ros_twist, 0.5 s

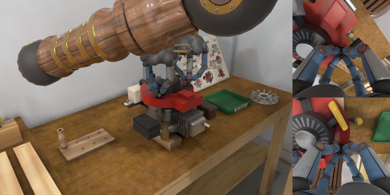R 582 -93 983, 0 0 -100, -61 -79 0, 20, tips 0 -19 177, 20 0 177, 0 20 177, -19 1 177. L 555 69 984, -1 0 -100, -99 -13 1, 20, tips 0 19 177, 20 0 178, 0 -20 177, -20 1 177. Base. Camera -173 508 1373, 79 -41 -45, -48 -88 -4

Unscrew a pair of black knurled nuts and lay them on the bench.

right_twist: {linear: {x: 0.000, y: 0.001, z: 0.012}, angular: {x: 0.00, y: -0.02, z: -0.57}}
right_gripper: {position: 0.023}
right_thumb: {thumb_x: 0.000, thumb_y: -0.048, thumb_z: 0.030}
right_index: {index_x: 0.068, index_y: -0.003, index_z: 0.046}
right_middle: {middle_x: 0.003, middle_y: 0.067, middle_z: 0.044}
right_ring: {ring_x: -0.067, ring_y: 0.004, ring_z: 0.045}
left_twist: {linear: {x: 0.000, y: -0.001, z: 0.012}, angular: {x: 0.00, y: -0.01, z: -0.58}}
left_gripper: {position: 0.023}
left_thumb: {thumb_x: 0.000, thumb_y: 0.051, thumb_z: 0.029}
left_index: {index_x: 0.073, index_y: -0.001, index_z: 0.049}
left_middle: {middle_x: -0.006, middle_y: -0.068, middle_z: 0.046}
left_ring: {ring_x: -0.070, ring_y: 0.001, ring_z: 0.047}
cmd_vel: {linear: {x: 0.000, y: 0.000}, angular: {z: 0.000}}
